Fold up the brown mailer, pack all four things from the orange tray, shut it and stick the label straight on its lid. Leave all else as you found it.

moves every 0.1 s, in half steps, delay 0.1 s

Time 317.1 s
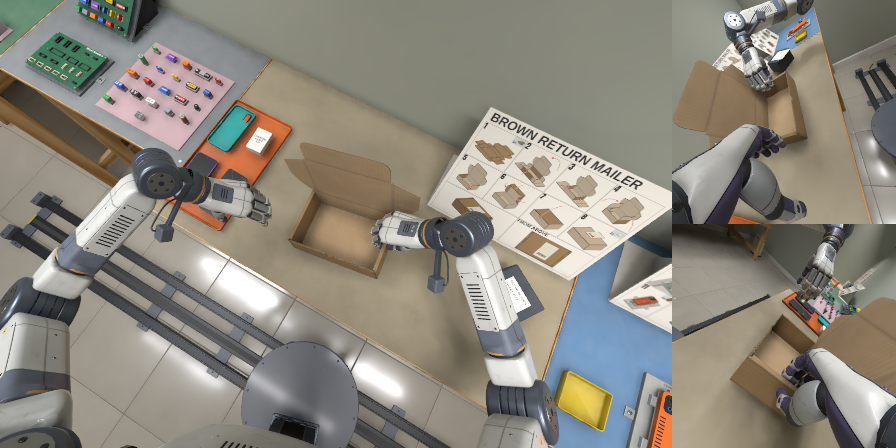C572 R539687295500600500408500539005t517545618i521565624m504565625r488566621l472568609e588659216 L451678308500600500400500500080t515501624i521406625m504406625r487405622l472405607e375651256

R536480462500536500500m500499500r500496500l500496500 L470494497
R537482465500536500500t500495502i500501501m500498500r500496500 L496500500499498502500
R539484466499536502500t499490502i500503501m500504500r500506500l500507500
R538484463500536500500t500496501i500501500m500499500r500499500l500499500
R537482460500536500500t499492502i500501501m500503501r500503500l500503500
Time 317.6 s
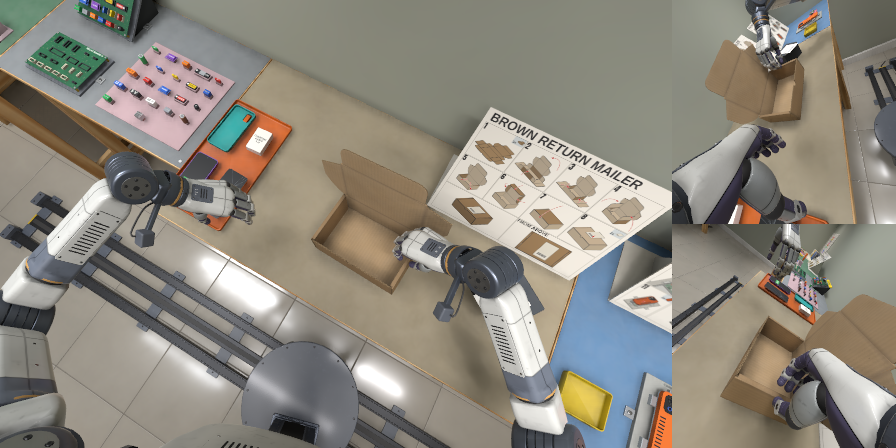C572 R549682285500600500426499567018t515533623i521566625m504566625r487566622l472568610e596658200 L445677308500600500400500493080t515501624i521406625m504406625r487405622l472405607e367647250

R535482461500536500500t500491501i500503501m500504501r500504500l500505500
R536482464498536499500
R537482465498536499500i500502500
R537482465500536500500e513486446
R536482462500538500500
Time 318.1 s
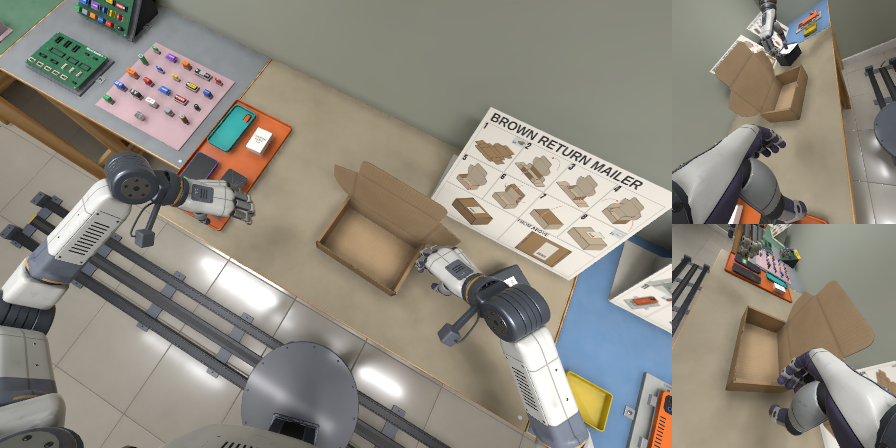C572 R559677275500600500452500588031t515524624i521569626m504570626r487570622l472573610e602654184 L445677308500600500400500493080t515501624i521406625m504406625r487405622l472405607e368647251

R535484461500536500500
R525488472500524500500
R512496490498510499500
R502500501498502499500
hold
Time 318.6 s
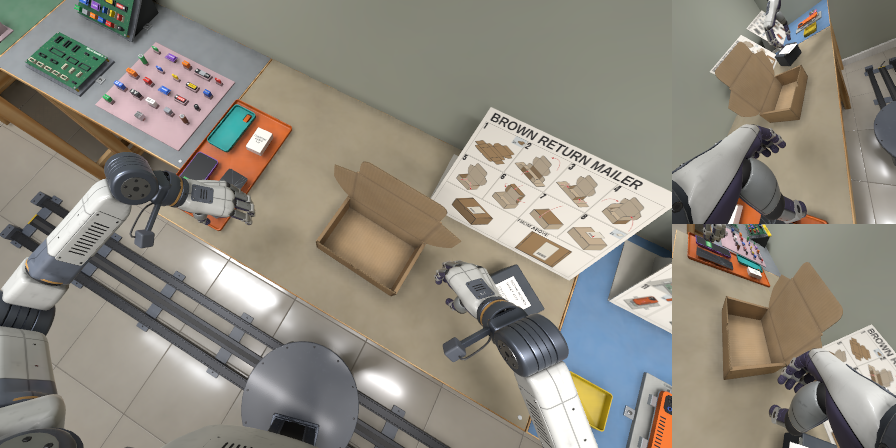C572 R565674268500600500472500596031t515524624i521570626m504570626r487570622l472573610e604650174 L445676307500600500400500493080t515501624i521406625m504406625r487405622l472405607e368647251

R500500500
hold
R501500498
R502502496 L499500497
hold
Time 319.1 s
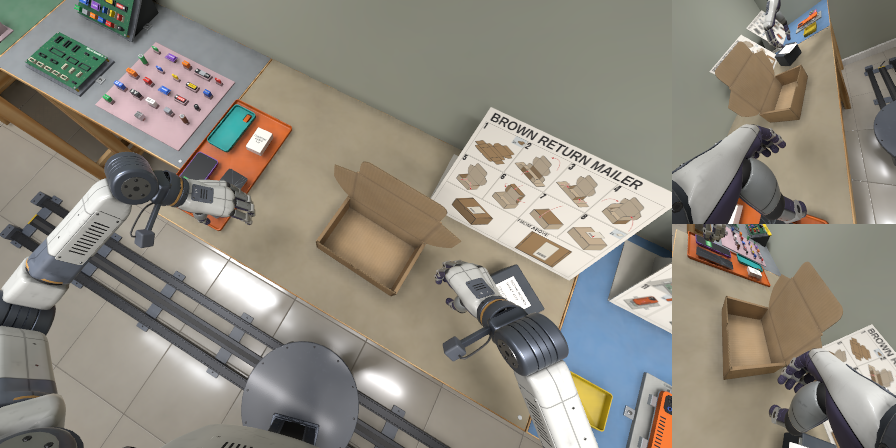C572 R565674268500600500472500596031t515524624i521570626m504570626r487570622l472573610e604650174 L445677308500600500400500493080t515501624i521406625m504406625r487405622l472405607e368647251

hold
hold
B500501499
B502507491
B505518478
B508531463
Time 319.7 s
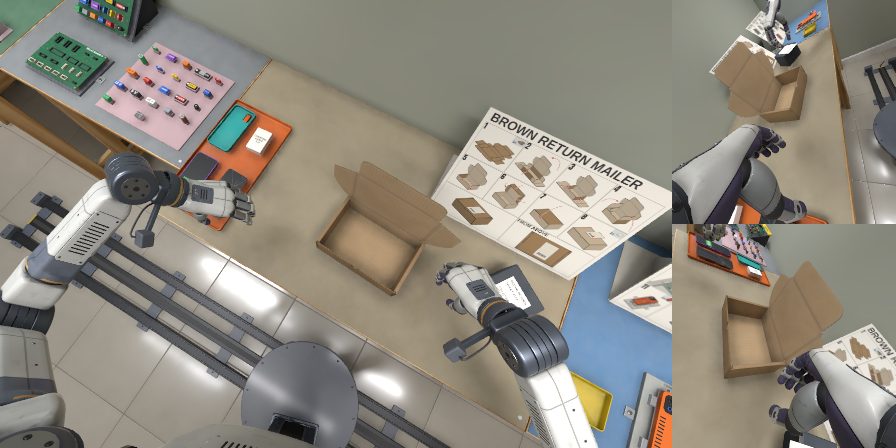C572 R565674267500600500473500596031t515524624i521570626m504570626r487570622l472573610e604650173 L445676308500600500400500494080t515501624i521406625m504406625r487405622l472405607e367647252

L494502504 B511542450
B512552439
B511559432
B509564426
B505564426
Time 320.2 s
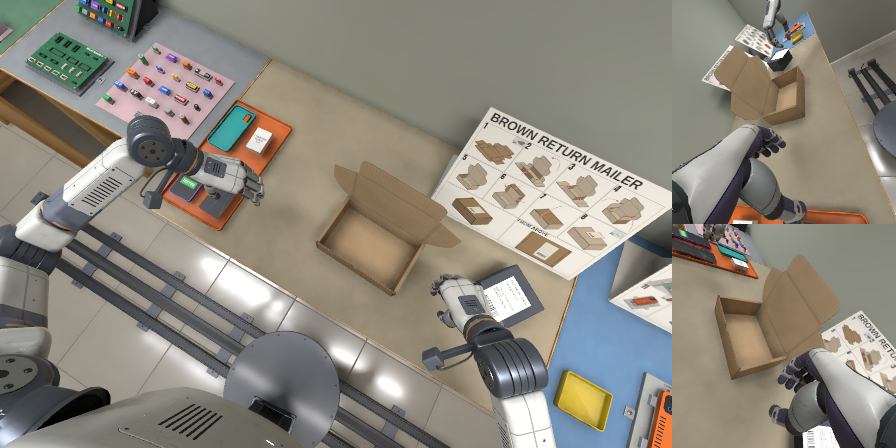C572 R560674261500600500492500600031t515524624i521570626m504570626r487570622l472573610e579650160 L449676323500600500401500513080t515501624i521406625m504406625r487405622l472405607e362647283

B501563427
B498558432
B496552439
B494542450
B494530464
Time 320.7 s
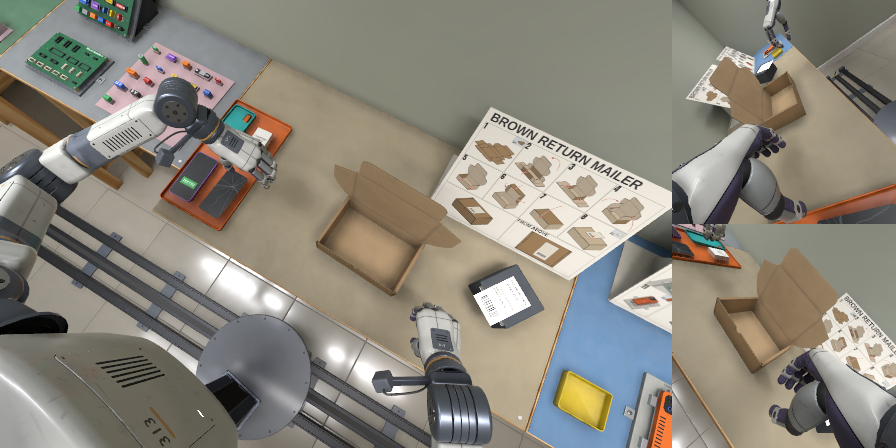C572 R546674247500600500518500598031t515524624i521570626m504570626r487570622l472573610e540650145 L455676336500600500407500538080t515501624i521406625m504406625r487405622l472405607e361647319

B496519477
hold
hold
hold
hold
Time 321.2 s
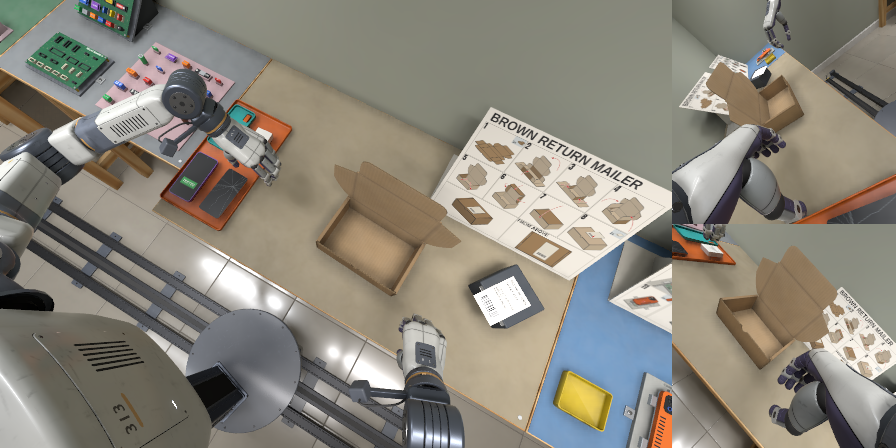C572 R541674243500600500525500597031t515524624i521570626m504570626r487570622l472573610e527650141 L457676338500600500410500545080t515501624i521406625m504406625r487405622l472405607e361647328

hold
hold
hold
hold
L462512508
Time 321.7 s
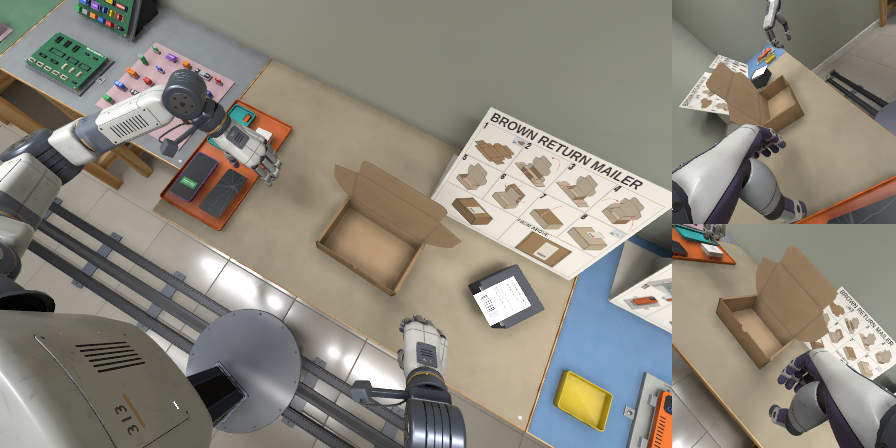C572 R541674243500600500525500597031t515524624i521570626m504570626r487570622l472573610e527650141 L457676338500600500410500545080t515501624i521406625m504406625r487405622l472405607e361647327

L422526517500502500500
L404530522
L405530520500502500500
L410530520500502500500
L409532522500504500500
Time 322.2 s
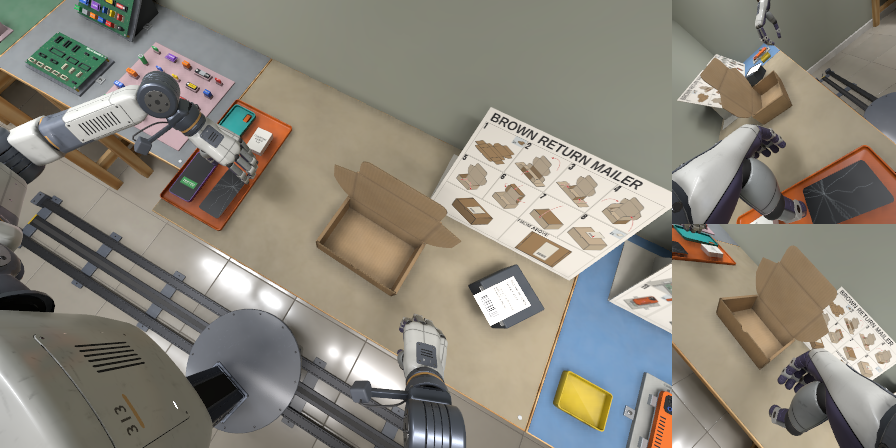C572 R541674243500600500525500597031t515524624i521570626m504570626r487570622l472573610e527650141 L439682342500600500411500546080t515501624i521406625m504406625r487405622l472405607e345639323

L407532521
L407530521499502502500e450454475
L407530521499502502500
L412530519
L445520511500502500500
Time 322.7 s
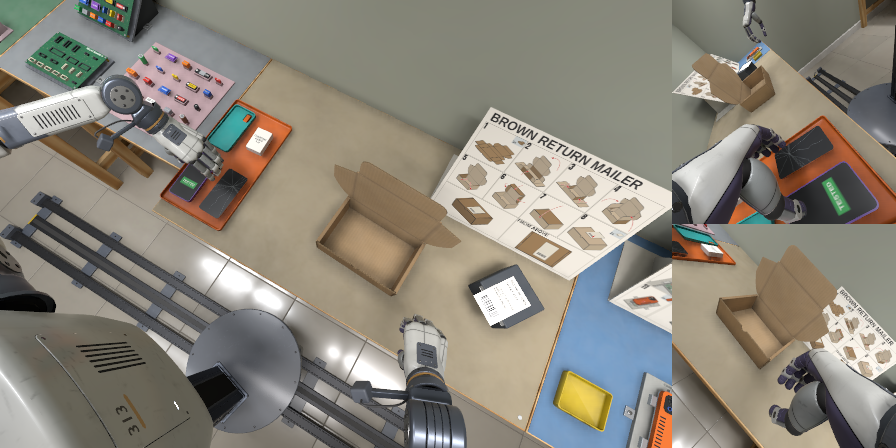C572 R541674243500600500525500597031t515524624i521570626m504570626r487570622l472573610e527650141 L415690348500600500412500548080t515501624i521406625m504406625r487405622l472405607e330627316

hold
hold
L502500501499500502500
L500500500
L498504499
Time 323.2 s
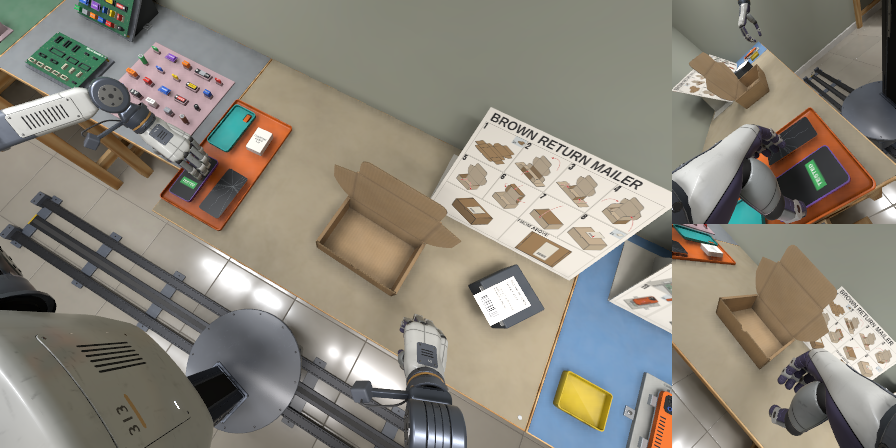C572 R541674243500600500525500597031t515524624i521570626m504570626r487570622l472573610e527650141 L408693349500600500412500548080t515501624i521406625m504406625r487405622l472405607e328626314

L499528497
L500552500500498500500
L500560500
L500556500500498500500
L500544500
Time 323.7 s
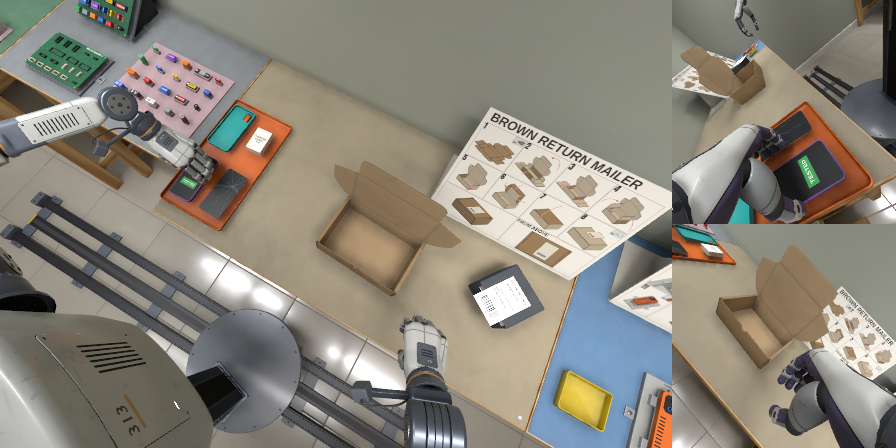C572 R541674243500600500525500597031t515524624i521570626m504570626r487570622l472573610e527650141 L407701349500600500412500548080t515501624i521406625m504406625r487405622l472405607e329631313

L501530498
L498514499
hold
L500500500
hold
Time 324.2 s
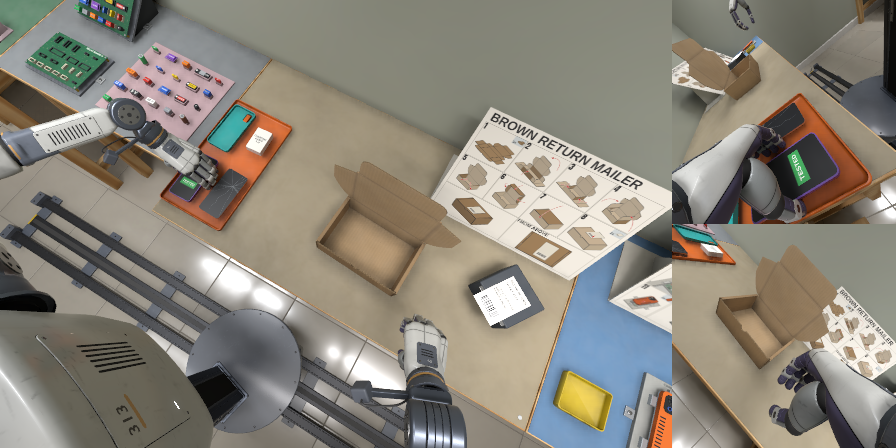C572 R541674243500600500525500597031t515524624i521570626m504570626r487570622l472573610e527650141 L407708349500600500412500547080t515500624i521406625m504406625r487405622l472405607e331635312

Lt500494500i500506500m500505500r500505500l500503501
hold
Lt500497500i500505500m500505500r500505500l500504501
Lt500501500i500506500m500505500r500505500l500509501
Lm500505500r500505500l500509501
Li500501500m500505500r500505500l500507501
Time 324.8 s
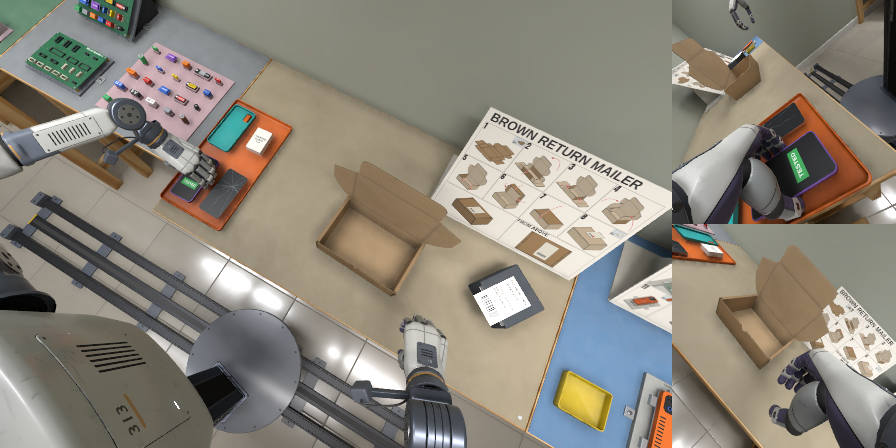C572 R541674243500600500525500597031t515524624i521570626m504570626r487570622l472573610e527650141 L407708349500600500412500547069t515497624i521414625m504413625r487413622l472414609e331635312

Li500499500m500505500r500505500l500506500
Lm500501500r500505500l500505500
Lt500489501i500505500m500501500l500499500
Lt501480500i500510500m500502499r500501500
Lt501474499i500512499m500505499r500503500
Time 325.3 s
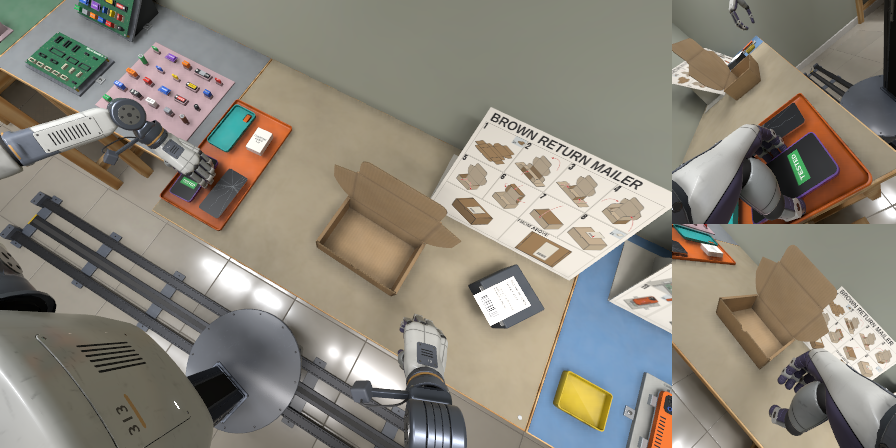C572 R541674243500600500525500597031t515524624i521570626m504570626r487570622l472573610e527650141 L407708349500600500412500547066t515497624i521416625m504416625r487417622l472420609e331635312

Lt500477499m500506499
Lt500477498i500513499m500508499l500501500
hold
Lm500507499
hold
L500498500
L500486500
L500470500
L500448500
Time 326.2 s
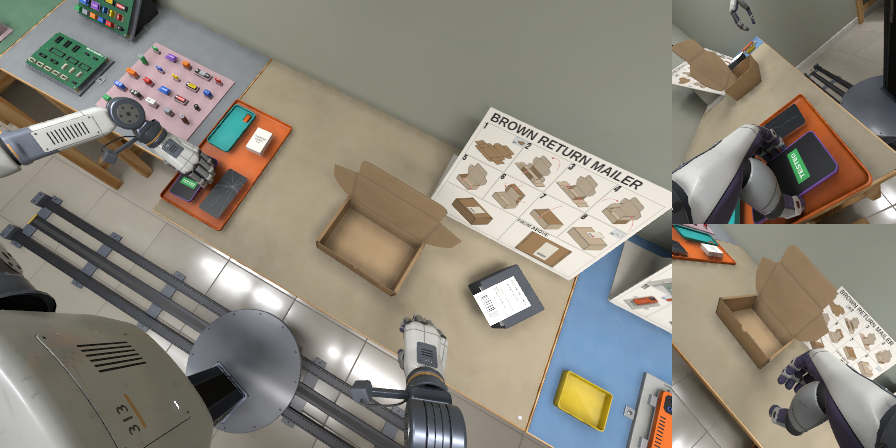C572 R541674243500600500525500597031t515524624i521570626m504570626r487570622l472573610e527650141 L407707349500600500412500547064t516495624i521416625m504416625r487417622l472419609e330635312

L500438500e485452508
L501458498
L500482500
L500498500
Lt499477498m501507499r501504499
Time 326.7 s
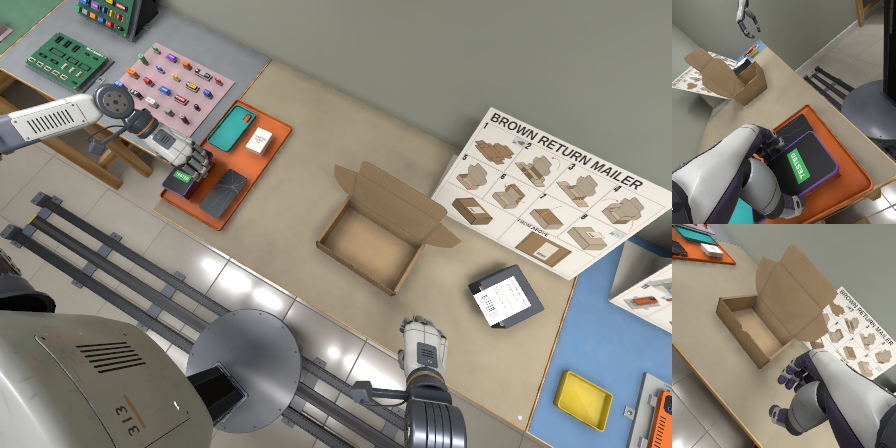C572 R541674243500600500525500597031t515524624i521570626m504570626r487570622l472573610e527650141 L407697349500600500412500547064t516495624i521416625m504416625r487417622l472419609e328627314

hold
hold
L503462499500498500500
L513430497500494500500
L541434485500482500500
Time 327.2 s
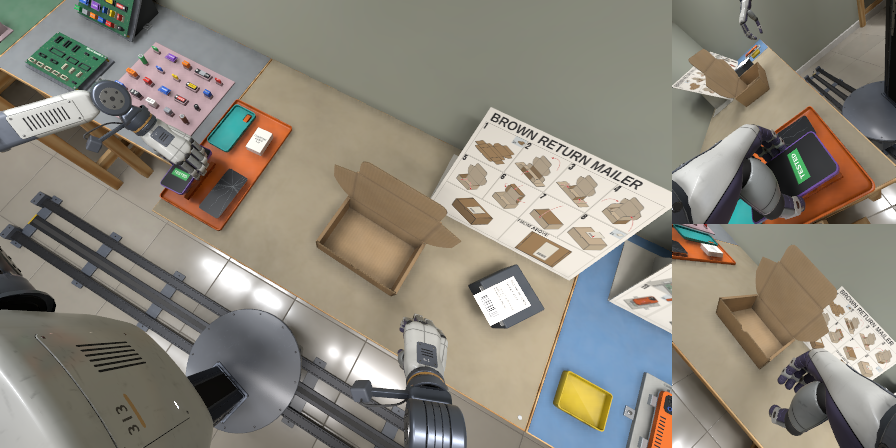C572 R541674243500600500525500597031t515524624i521570626m504570626r487570622l472573610e527650141 L408692349500600500411500546064t515496624i521416625m504416625r488417621l472419609e328626314

L569460474500470500500
L585480468500464500500e514466529
L589494468500462500500e523470536
L587500467500462500500e529520523
L589500468501462498500e533568510
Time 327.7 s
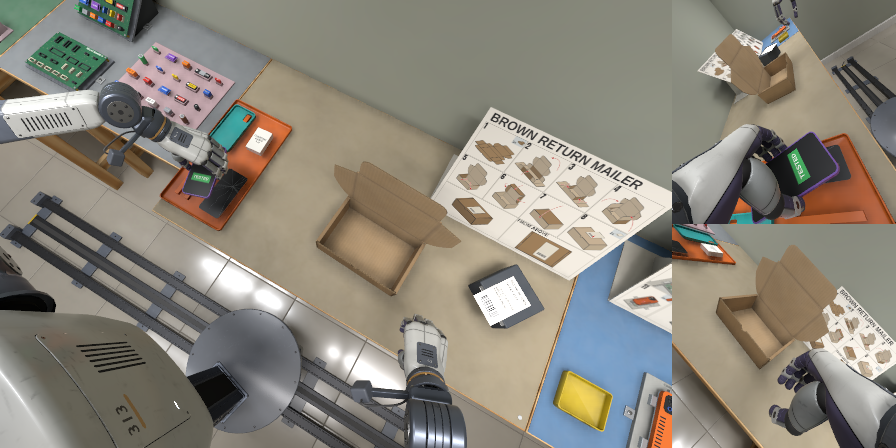C572 R541674243500600500525500597031t515524624i521570626m504570626r487570622l472573610e527650141 L427685342499600500402499520064t515496624i521416625m504416625r488417621l472419609e330618319

L590500466501462498500e545594504
L589498468501462498500e555600501
L589498468500462500500
L588498470500462500500
L591498469501462498500
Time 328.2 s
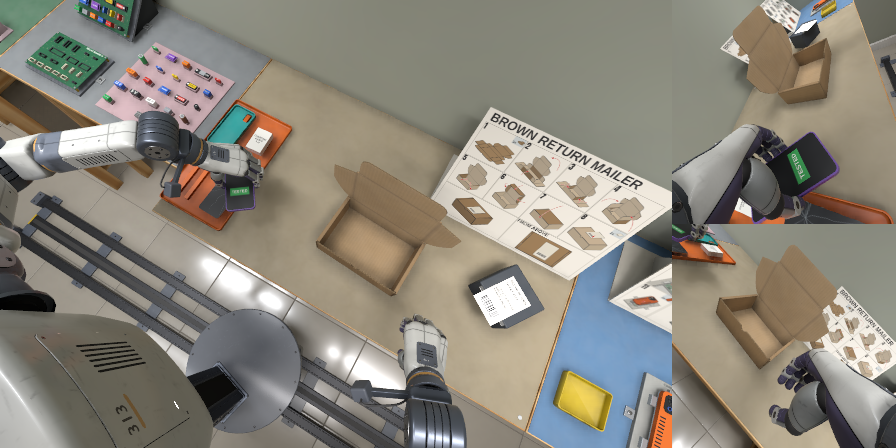C572 R541674243500600500525500597031t515524624i521570626m504570626r487570622l472573610e527650141 L450685333499600499401499485064t515496624i521416625m504416625r488417621l472419609e343641320

L589498468503462499500
L589498468502462501500
L589496468500460500500
L587498467501462498500
L591500465501462498500
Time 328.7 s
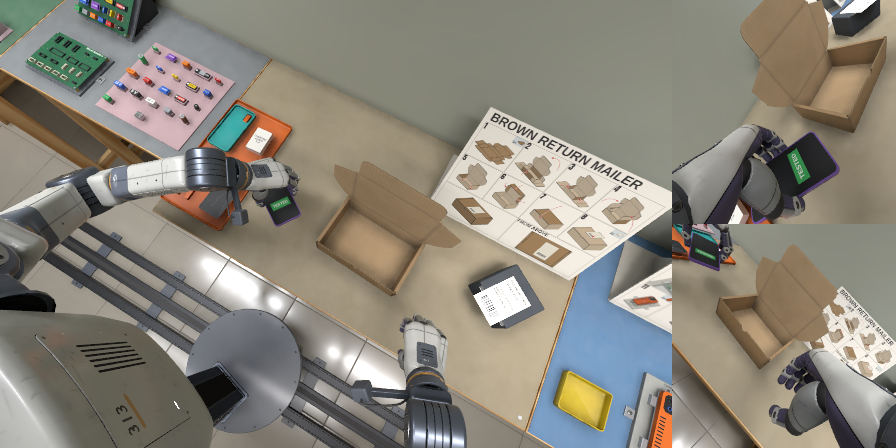C572 R541674243500600500525500597031t515524624i521570626m504570626r487570622l472573610e527650141 L474684325500600499412500452064t515496624i521416625m504416625r488417621l472419609e371663317

L594500464502464501500
L597498461502466501500
L602498457500470500500
L601500454500474500500e614498467
L599502453501478498500e608488471
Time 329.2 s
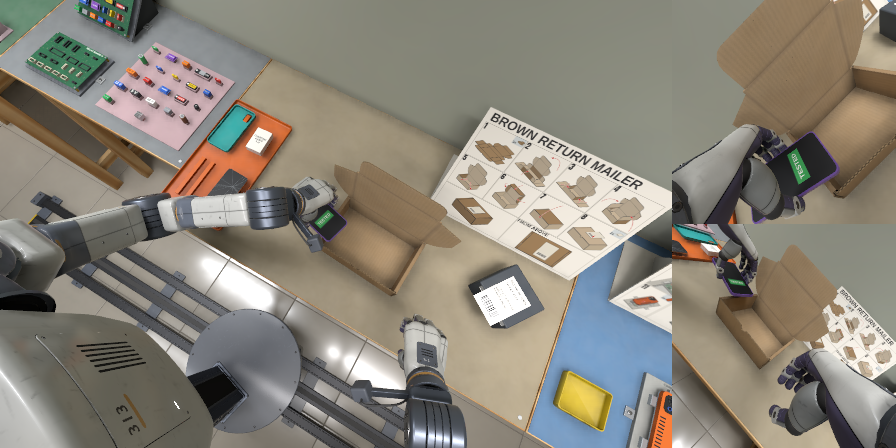C572 R541674243500600500525500597031t515524624i521570626m504570626r487570622l472573610e527650141 L499685314500600499431499428064t515496624i521416625m504416625r488417621l472419609e404672307

L596504454503478499500e601484463
L593518457500480500500
L585534459500486500500
L567560468501492498500e548484479
L548576479e527482504
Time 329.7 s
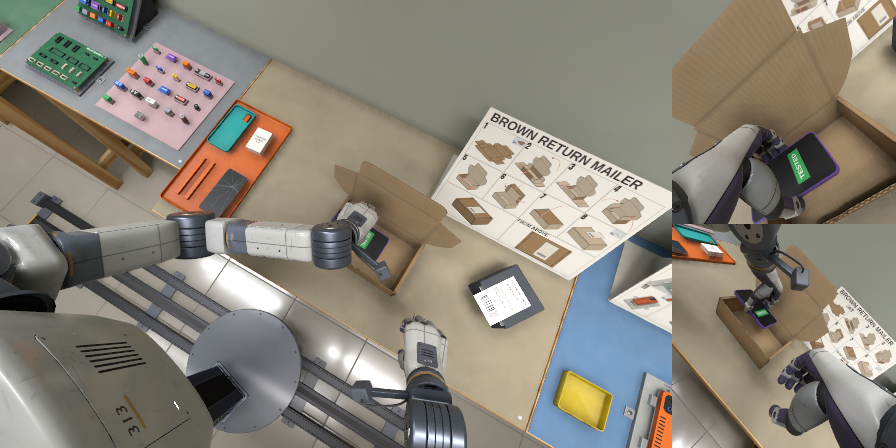C572 R541674243500600500525500597031t515524624i521570626m504570626r487570622l472573610e527650141 L523690302499600500444500417064t515496624i521416625m504416625r488417621l472419609e430668296

L527580491e510488512
L513572497498500499500e501500503
L503558499e494508495
L498542499e492508494
L498522499
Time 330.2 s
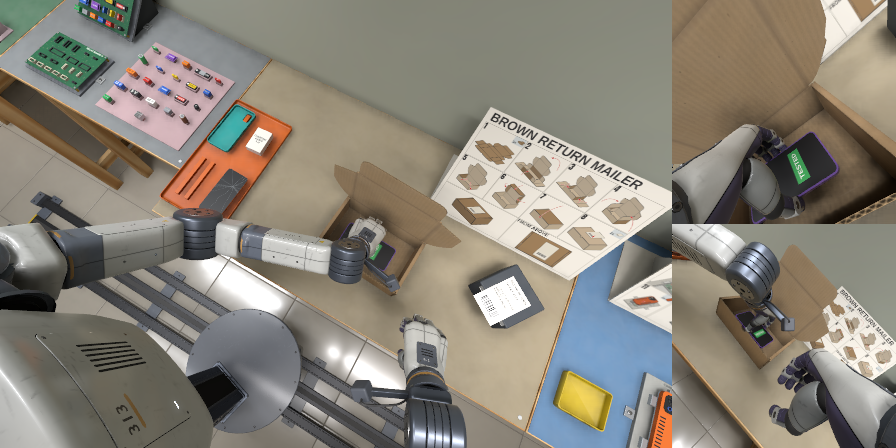C572 R541674243500600500525500597031t515524624i521570626m504570626r487570622l472573610e527650141 L529708300500600500445500416064t515496624i521416625m504416625r488417621l472419609e433666296

hold
hold
hold
Lt500483500i499509500m500505500r500503500
Lt500494500i500503500m500502500r500501500
Lt500501500i500499500m500499500r500499500l500499500
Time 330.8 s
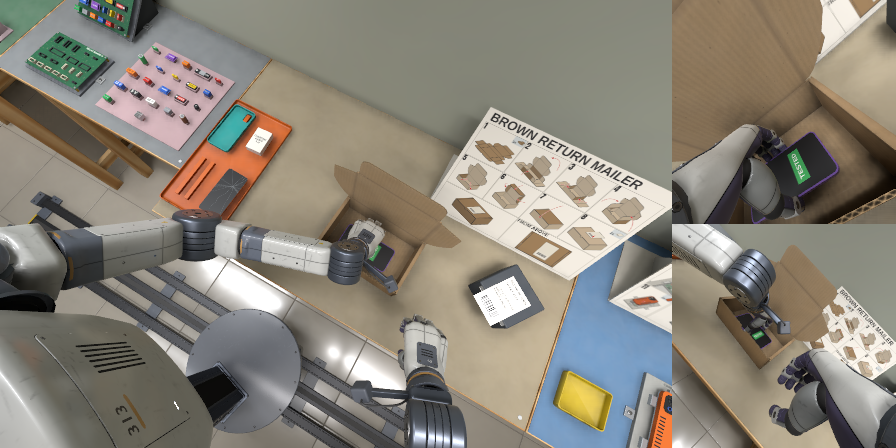C572 R541674243500600500525500597031t515524624i521570626m504570626r487570622l472573610e527650141 L529710300500600500445500417065t515496624i521416625m504416625r488417621l472419609e433667296

Lt500503500i500497500m500497500r500497500l500496500
Lt500504500i500495500m500494500r500495500l501497500
Lt500506500i500490500m500489500r500490500l501490498
Lt500502500i500493500m500489500l500491498
Lm500491500l500493499
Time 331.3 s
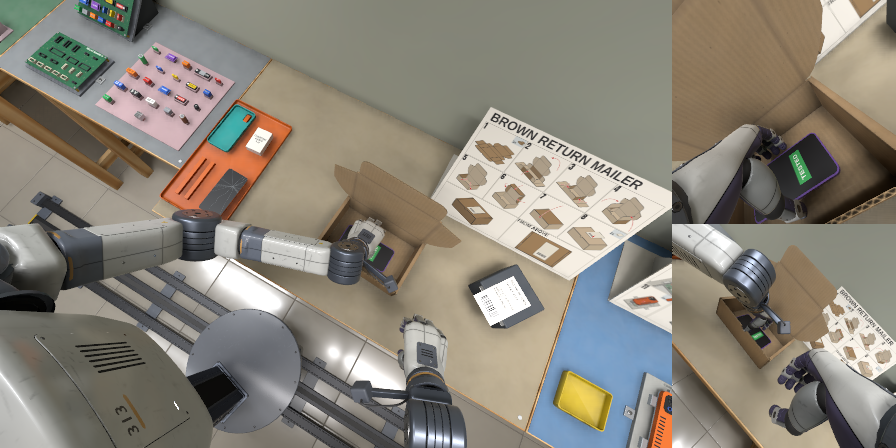C572 R541674243500600500525500597031t515524624i521570626m504570626r487570622l472573610e527650141 L529710300500600500445500417080t515503624i521407626m504407625r488408621l473411608e432667296

Lt500498500m500499500
L500502500m500502500l500499500
Lm500503500l500498499
Lm500503500
L500498500
L500478500
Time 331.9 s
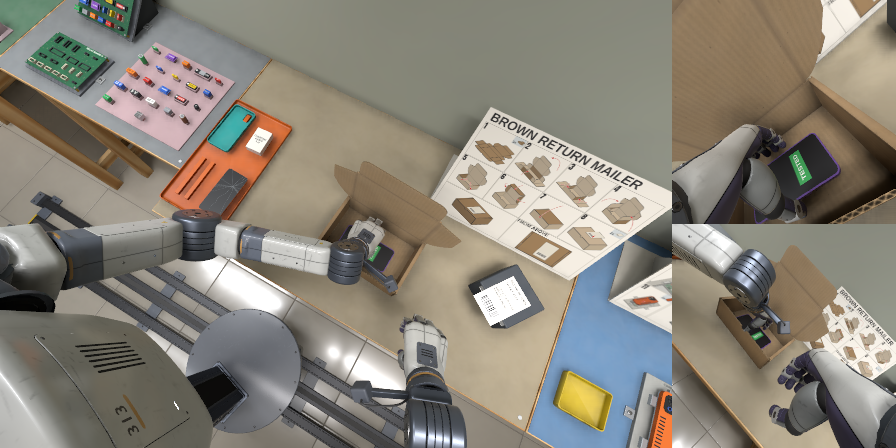C572 R541674243500600500525500597031t515524624i521570626m504570626r487570622l472573610e527650141 L529710300500600500445500416081t515501624i521406626m504404625r488406621l473407608e432667296

L500452500
L499426497
L492412498
L468422511500506500500
L438442527500512500500e453500550
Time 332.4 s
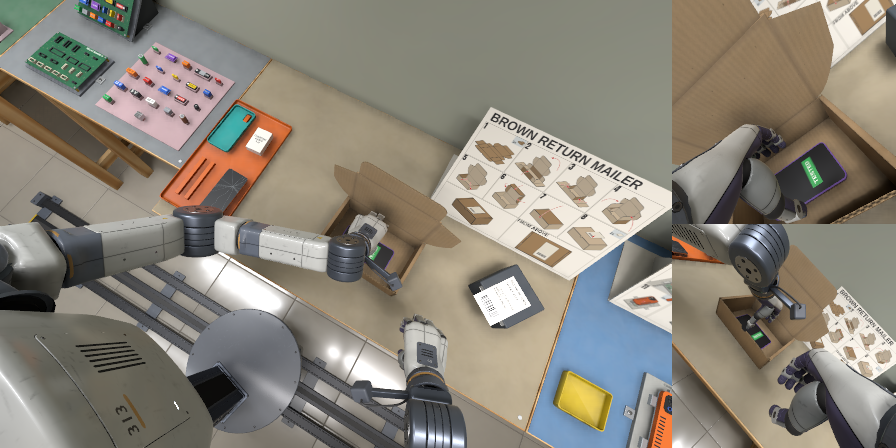C572 R541674243500600500525500597031t515524624i521570626m504570626r487570622l472573610e527650141 L528696300500600500445500417080t515501624i521406626m504406625r488406621l473407608e434665298

L415466541499516502500e423506560
L405482547499518502500e407508557
L403490548499518502500e397506552
L401490547500520500500e391500549
L402492545500522500500e386492546
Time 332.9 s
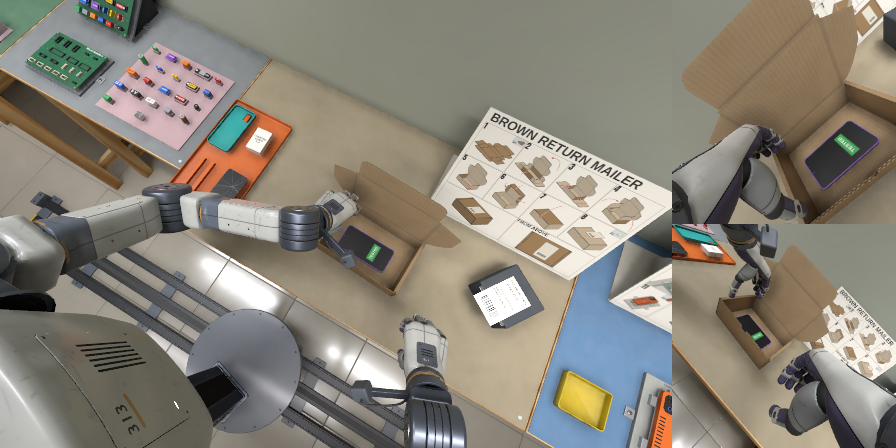C572 R541674243500600500525500597031t515524624i521570626m504570626r487570622l472573610e527650141 L507686310500600500434500425080t515501624i521406626m504406625r488406621l473407608e414666312

L403496543499526502500e381482542
L410500538499532502500e382472536
L420504532500536500500e387464531
L428508525500536500500
L434508521499536502500
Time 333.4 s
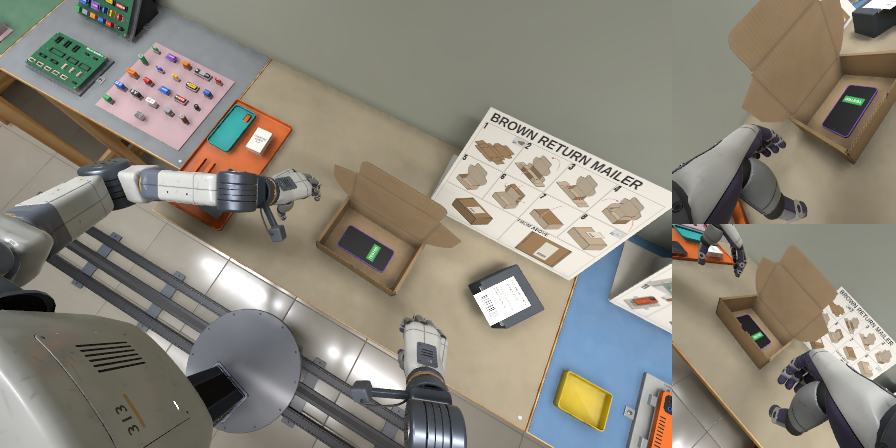C572 R541674243500600500525500597031t515524624i521570626m504570626r487570622l472573610e527650141 L483686321500600500416500445080t515501624i521406626m504406625r488406621l473407608e383661323

L437508518499536502500
L437510518498538499500
L437510518498538499500
L437510520500536500500
L439512519499536502500
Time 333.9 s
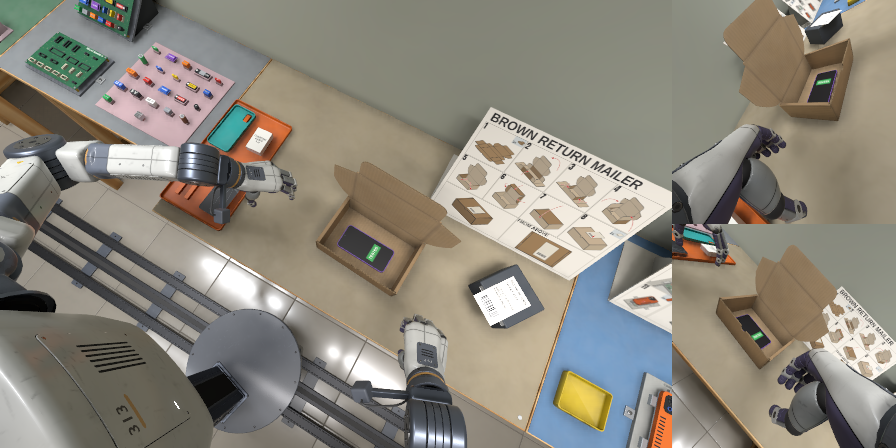C572 R541674243500600500525500597031t515524624i521570626m504570626r487570622l472573610e527650141 L465688326500600500403500476080t515501624i521406626m504406625r488406621l473407608e359647327

L437512520499538502500
L437510518498538499500
L437510518498538499500
L437510518500536500500
L437510518500538500500
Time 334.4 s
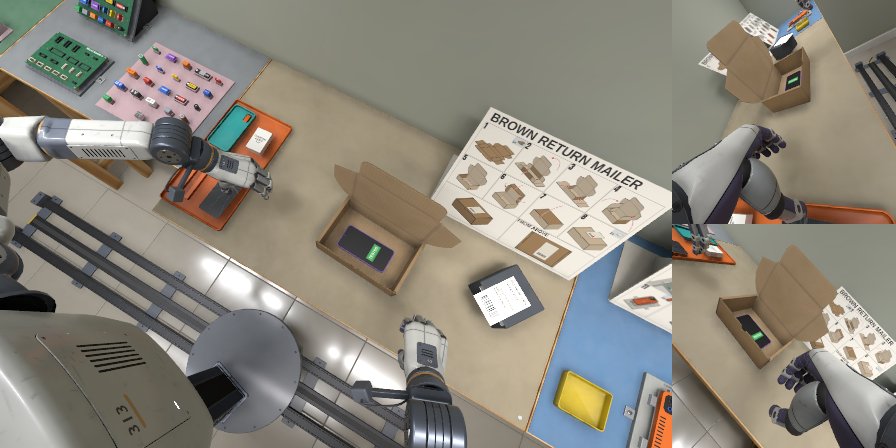C572 R541674243500600500525500597031t515524624i521570626m504570626r487570622l472573610e527650141 L449691331500600500401500510080t515501624i521406626m504406625r488406621l473407608e345630328

L437510518500538500500
L439508519500538500500
L439508519499538502500
L443508516499536502500
L464506509500522500500
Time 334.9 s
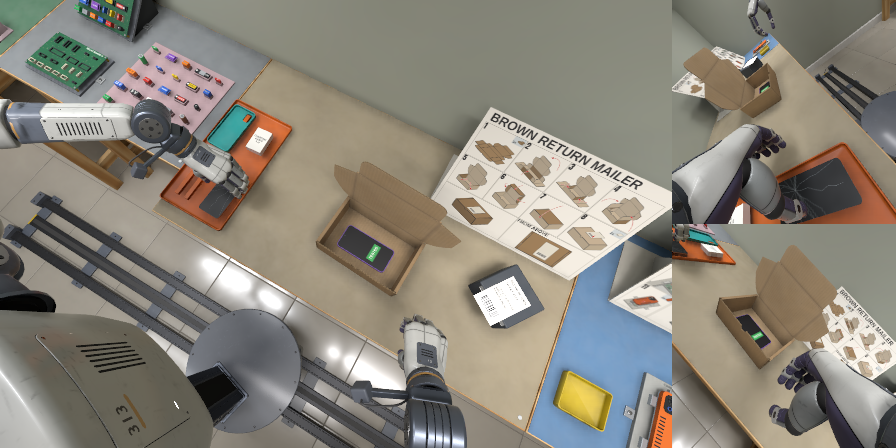C572 R541674243500600500525500597031t515524624i521570626m504570626r487570622l472573610e527650141 L432693336500600500410500543080t515501624i521406626m504406625r488406621l473407608e338620326

L487502503500508500500
Lm500499500
L502500501
L500506500t500498500m500501500r500502500l499499500
L500528500t500493501i500502500m500502500
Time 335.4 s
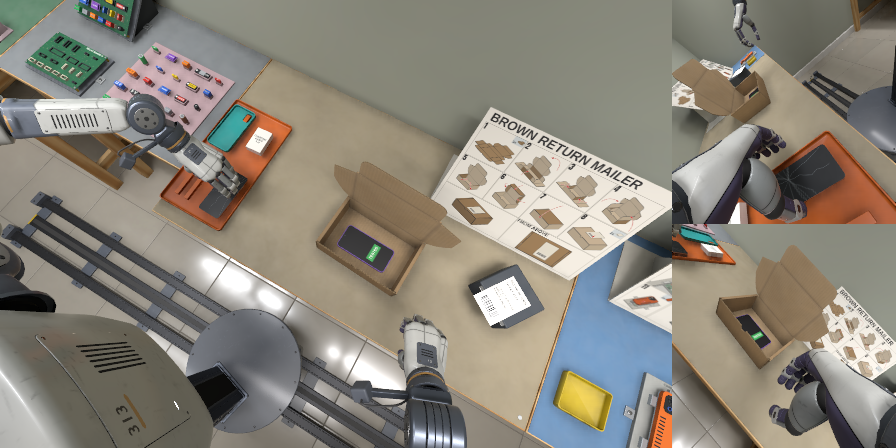C572 R541674243500600500525500597031t515524624i521570626m504570626r487570622l472573610e527650141 L428694337500600500414500552080t515501624i521406626m504406625r488406621l473407608e337619326

L500550500t500498500i500499500m499500500r500501500
L502560501500498500500i500501500m500501500
L502556501m500501500
L500544500
L498530499
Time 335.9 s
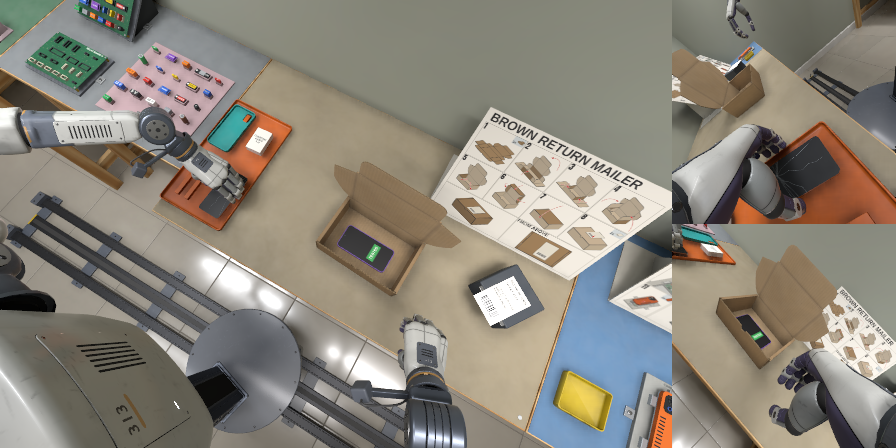C572 R541674243500600500525500597031t515524624i521570626m504570626r487570622l472573610e527650141 L428705338500600500414500551076t515498624i521407626m504407625r488407621l472406608e339626325

L500516500
hold
Lm500498500
Lm500497500
Lt500494500i500504500m500505501r500506500l500504501
hold
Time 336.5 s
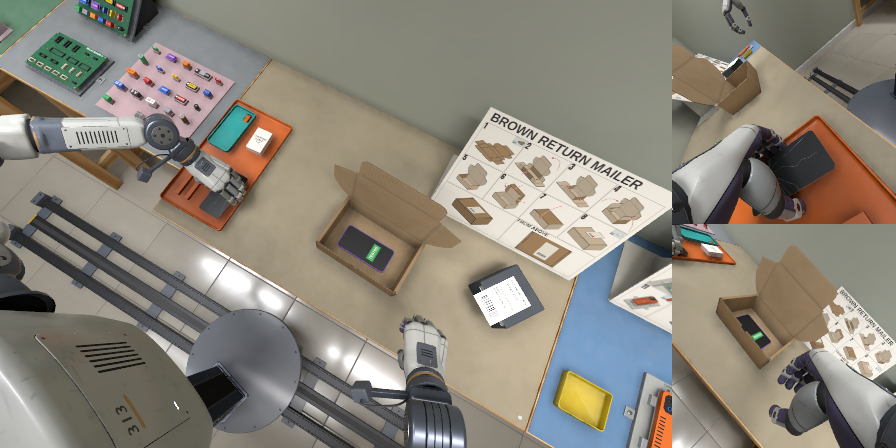C572 R541674243500600500525500597031t515524624i521570626m504570626r487570622l472573610e527650141 L428709338501600500414500551074t515498624i521408626m504410625r488407621l472407608e340628325

L500500500t500494500i500504500m500505500r500506500l500505501
Lt500495500i500504500m500505500r500505500l500507501
Lt499500500i500504500m500500499r500505500
Li500504500m500499500r500501500l500505500
Li500504500r500499500l500504500
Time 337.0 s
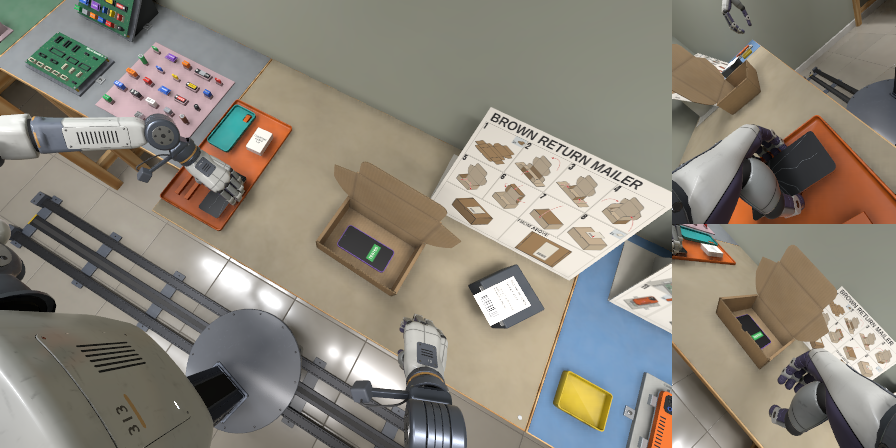C572 R541674243500600500525500597031t515524624i521570626m504570626r487570622l472573610e527650141 L428709338500600500414500551065t515494624i521415626m504414625r488416621l472417610e340628325

Lt500497500i500500499m500501500r500501500l500501500
Lt501491500i500502500m500503500r500501500l500499500
Lt501486500i500505500m500504500r500502500
Lt501486499i500507500
Lt500486499i500508499m500505499l500501500
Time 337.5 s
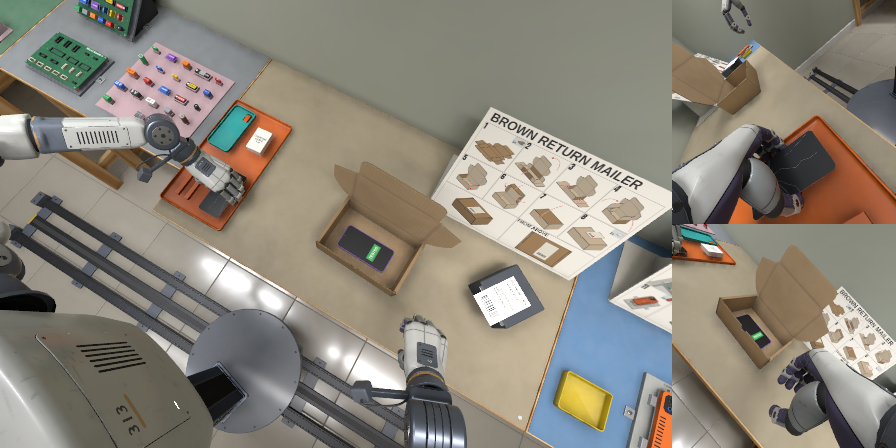C572 R541674243500600500525500597031t515524624i521570626m504570626r487570622l472573610e527650141 L428709338500600500414500551062t516492624i521415625m504415626r487415621l472418609e340628325

Li500509500r500503500
hold
Li499508500
hold
hold
hold
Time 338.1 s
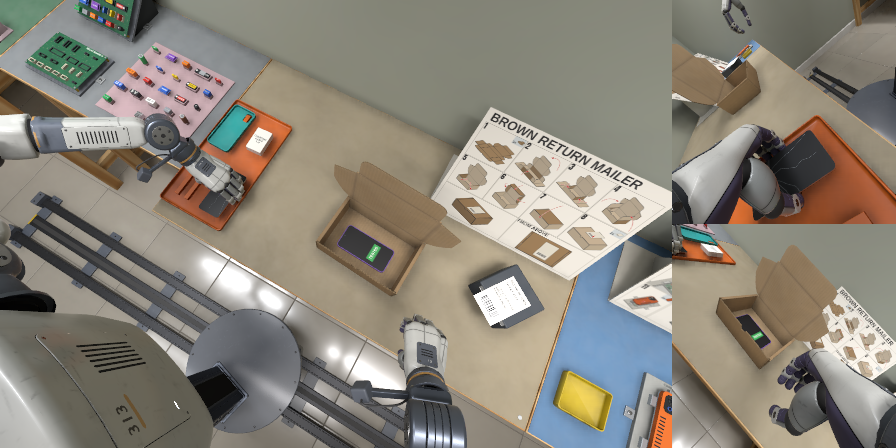C572 R541674243500600500525500597031t515524624i521570626m504570626r487570622l472573610e527650141 L428709338500600500414500551061t516492624i521416625m504416625r487415621l472419609e340628325

L500498500
L500486500
L500470500
L500450500
L500442500
L500458500
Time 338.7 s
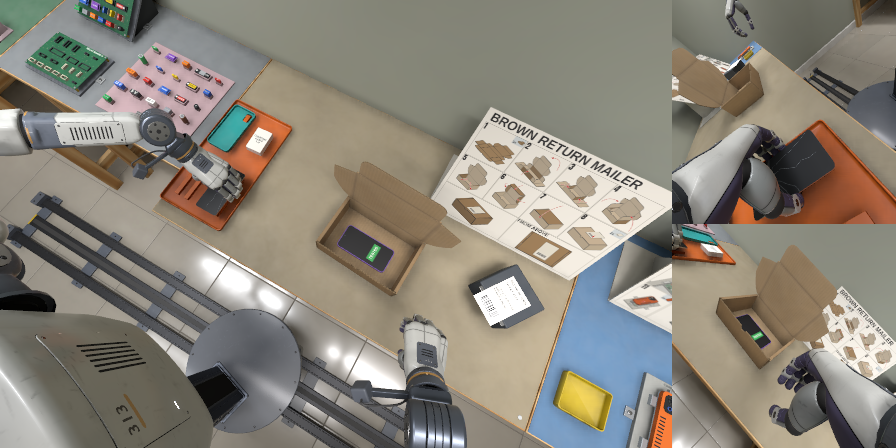C572 R541674243500600500525500597031t515524624i521570626m504570626r487570622l472573610e527650141 L428703338500600500414500551061t516492624i520416625m504416625r487415621l472419609e339625325

hold
hold
hold
Lt499486500i501507500
L501494498
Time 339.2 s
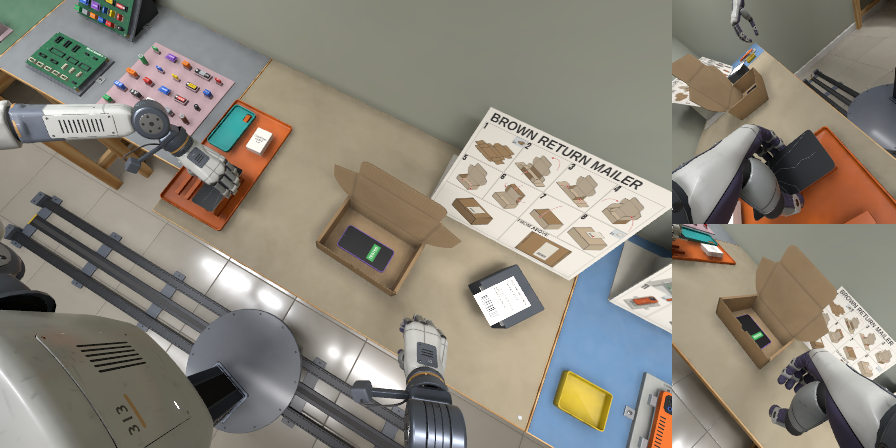C572 R541674243500600500525500597031t515524624i521570626m504570626r487570622l472573610e527650141 L428698338500600500414500551061t516492624i520416625m504416625r487415621l472419609e338622326

L505462498500498500500
L513432497500494500500
L531436491500482500500
L551458483500468500500
L562482479500462500500
